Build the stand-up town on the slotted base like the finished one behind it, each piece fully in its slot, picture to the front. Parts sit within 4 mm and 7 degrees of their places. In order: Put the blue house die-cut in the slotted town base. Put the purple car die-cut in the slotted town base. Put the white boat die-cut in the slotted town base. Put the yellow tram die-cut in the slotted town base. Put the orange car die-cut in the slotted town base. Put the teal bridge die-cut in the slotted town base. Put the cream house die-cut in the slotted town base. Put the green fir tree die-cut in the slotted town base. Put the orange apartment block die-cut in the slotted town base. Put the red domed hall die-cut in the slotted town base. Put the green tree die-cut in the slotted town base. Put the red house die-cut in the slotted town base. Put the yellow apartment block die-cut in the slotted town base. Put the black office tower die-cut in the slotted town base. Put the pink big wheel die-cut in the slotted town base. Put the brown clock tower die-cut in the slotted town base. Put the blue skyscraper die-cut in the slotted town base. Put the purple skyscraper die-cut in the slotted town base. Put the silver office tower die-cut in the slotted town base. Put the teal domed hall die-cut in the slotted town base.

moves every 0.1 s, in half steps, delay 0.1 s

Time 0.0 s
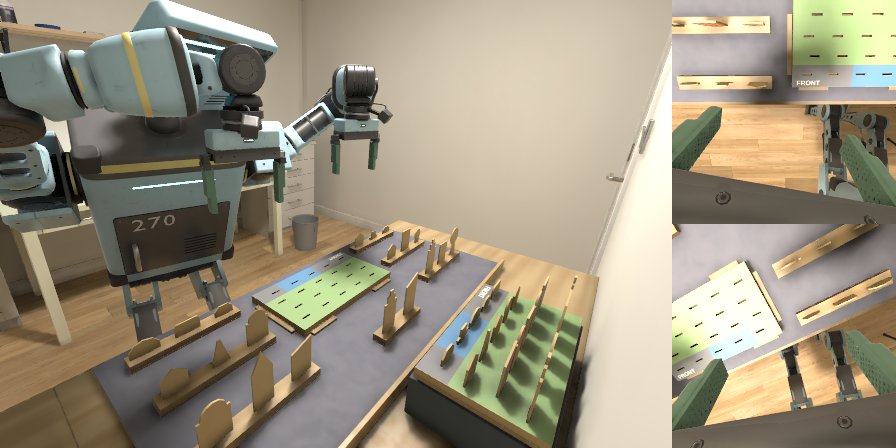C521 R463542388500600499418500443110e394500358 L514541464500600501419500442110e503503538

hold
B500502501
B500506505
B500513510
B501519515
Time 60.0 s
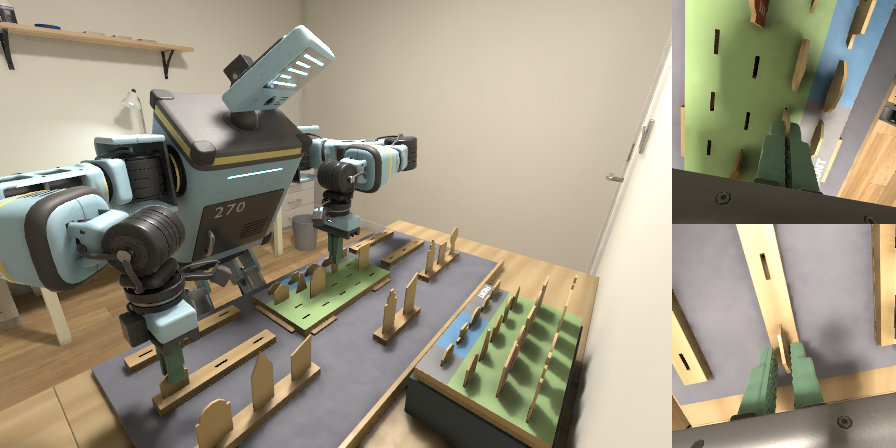C521 R443595342500600500575500434014e367539352 L504593434500600500424499565002e551533494

R500510500 L500514500
R500504500 L500512500
hold
hold
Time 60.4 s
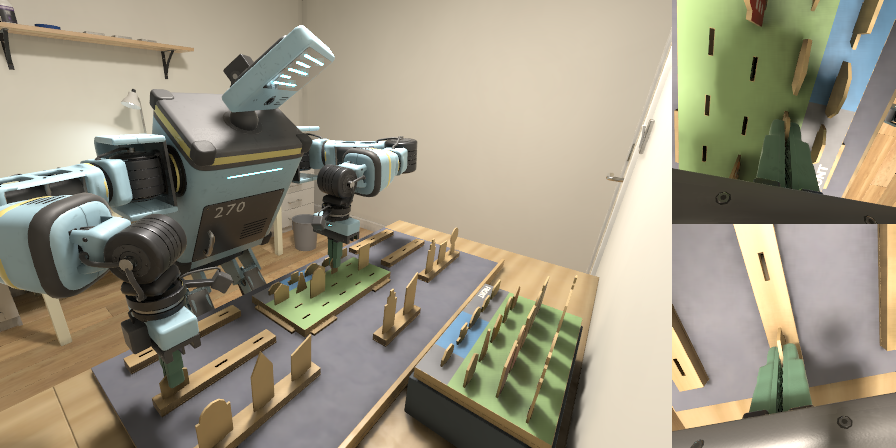C521 R443596342500600500575500434002e367539352 L504595434500600500424500565002e551535494

hold
hold
R500486500 L500502500500500500512
R502468501 L500500500
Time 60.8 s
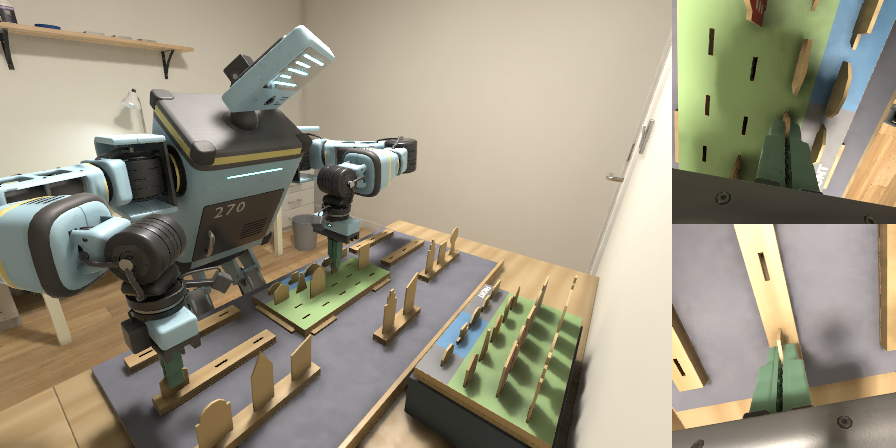C521 R443595342500600500575500434002e367539352 L504595434500600500424500565012e551535494

R506446507e503478499
R512434518e512472496 L500496500
R526436541 L500490500
R542446562 L502478501
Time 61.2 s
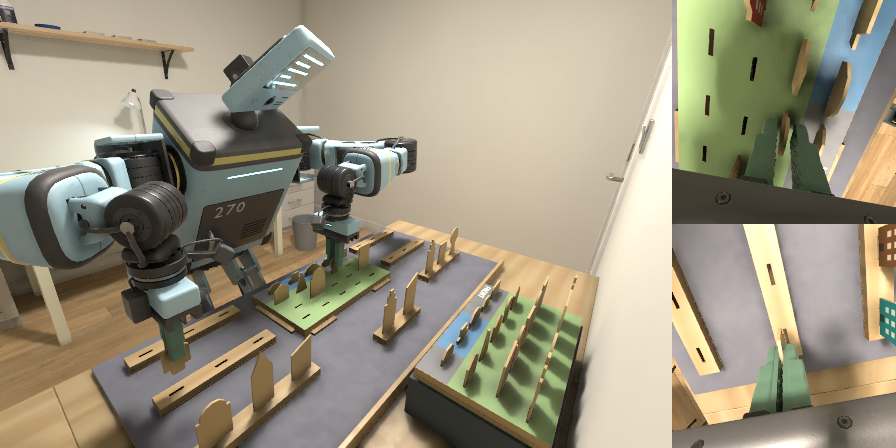C521 R446582347500600500575500434002e370534351 L503594434500600500424499565014e551534494

R551460575 L503460499
R557472584 L504448500
R558480586e573478495 L514446503e503466514
R558486586e572472499 L529448508
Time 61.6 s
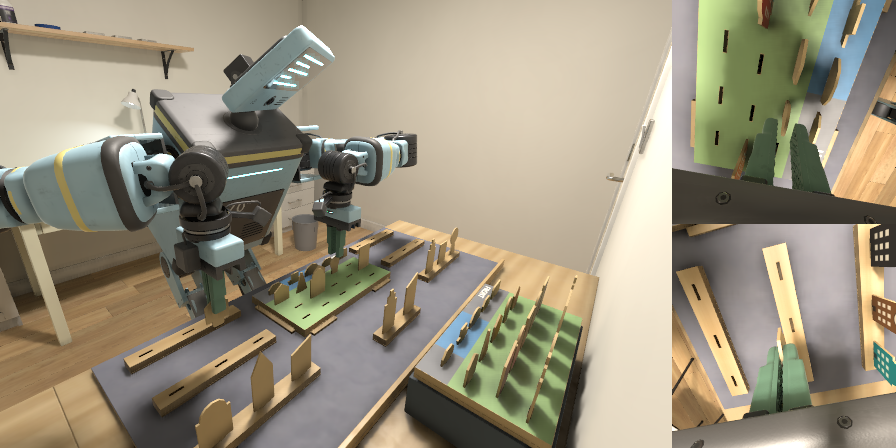C521 R459575364500600500575500434002e384530349 L505584435500600500424500565014e551529496

R558490586 L550456514
R558492586 L568464519
R560496585 L578474521
R558498584 L580482522
